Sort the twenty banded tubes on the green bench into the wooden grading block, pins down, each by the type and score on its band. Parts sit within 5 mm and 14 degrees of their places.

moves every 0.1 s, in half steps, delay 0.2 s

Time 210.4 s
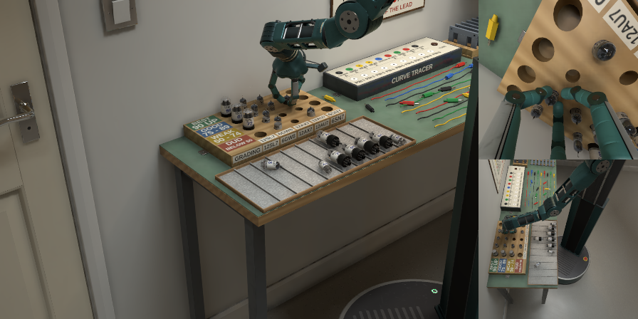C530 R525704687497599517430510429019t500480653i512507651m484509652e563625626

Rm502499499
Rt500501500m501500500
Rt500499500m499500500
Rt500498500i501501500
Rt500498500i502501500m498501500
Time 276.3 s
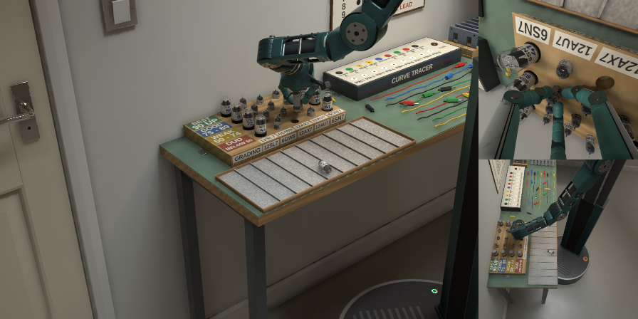C530 R531703677506594535408519465021t500479652i514508651m483510652e564629617

R500504496487500501500
hold
hold
R502500499
hold
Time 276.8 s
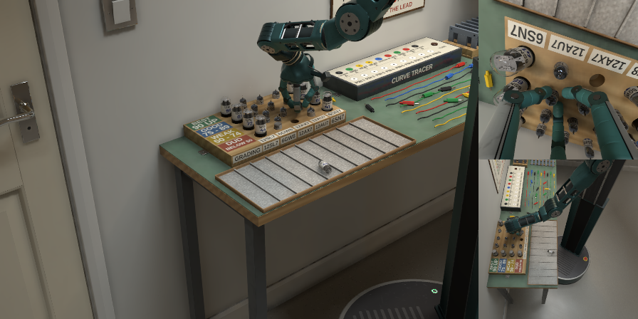C530 R531704676503599514408508462020t500479652i514508651m483510652e563626624

hold
hold
Rt500501500m502499499
Rt500499500m501500500
Ri501501500m499501500
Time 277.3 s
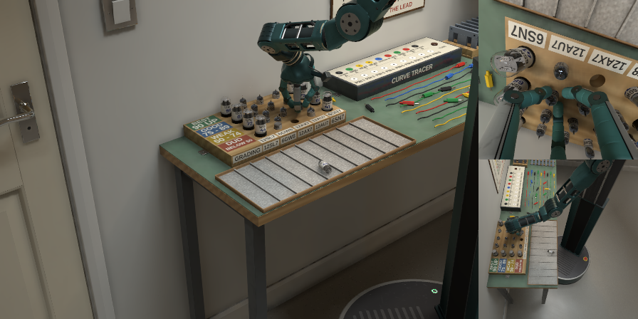C530 R531704676503599514408508462020t500479652i514508651m483510652e563626624

Rt500499500i502501500m498501500
Rt500498500i503502500m498501500
Rt500497500i503502500m497502500
Rt500497500i506503501m496502500
Ri506503501m496502500
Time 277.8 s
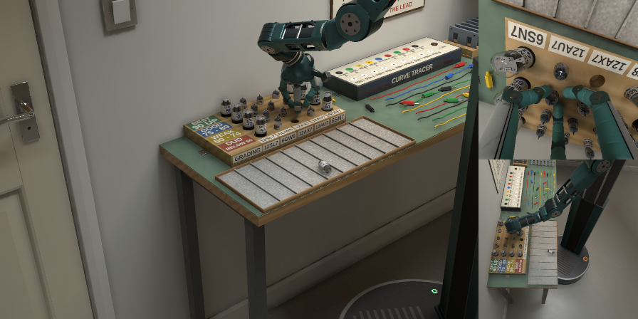C530 R532704676503599514408509462025t500477652i516509651m481511652e563626624

Rt500499500
Rt500499500
R500496500
R498488501
R497474488496498500500i501501500
